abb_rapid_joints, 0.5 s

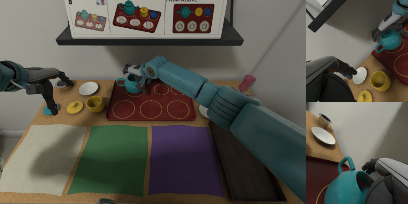R joints 73 -3 -71 45 55 -36 4, 649 95 53, 15 15 -98, 71 67 21, 96, tips 15 -31 112, 21 124 112, 5 124 113. L joints 33 37 -1 137 41 -115 30, 433 294 201, 0 0 -100, -100 0 0, 96, tips 15 12 123, 21 -106 124, 4 -106 125. Torso joints 283. Base. Head 0 52. Camera 153 0 531, 61 0 -79, 0 -100 0
T_ROB_R: MoveAbsJ [72.7,-3.4,-71.4,45.3,55.4,-36.3,3.8], vmax, fine, tool0;
T_ROB_R: g_MoveTo 96.0;
T_ROB_R: Set_thumb [15.3,-31.1,111.5];
T_ROB_R: Set_index [21.1,123.9,112.0];
T_ROB_R: Set_middle [4.5,124.3,113.5];
T_ROB_L: MoveAbsJ [33.1,37.4,-0.7,137.3,40.7,-115.0,29.9], vmax, fine, tool0;
T_ROB_L: g_MoveTo 96.0;
T_ROB_L: Set_thumb [15.2,12.0,123.1];
T_ROB_L: Set_index [21.2,-105.6,124.2];
T_ROB_L: Set_middle [4.1,-106.2,125.3];
Set_torso [282.8];
Set_base [0.0,0.0,0.0];
Set_head [0.1,52.1];

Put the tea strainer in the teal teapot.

T_ROB_R: MoveAbsJ [69.7,4.4,-70.4,62.4,41.3,-36.0,19.1], vmax, fine, tool0;
T_ROB_R: Set_index [21.2,124.4,111.7];
T_ROB_R: Set_middle [4.5,124.8,113.2];
T_ROB_L: MoveAbsJ [30.7,44.6,-2.4,131.4,41.3,-103.4,31.5], vmax, fine, tool0;
T_ROB_L: Set_thumb [15.2,11.0,123.1];
T_ROB_L: Set_index [21.2,-103.6,125.2];
T_ROB_L: Set_middle [4.1,-104.2,125.3];
Set_torso [283.7];
Set_base [-0.1,0.0,0.0];
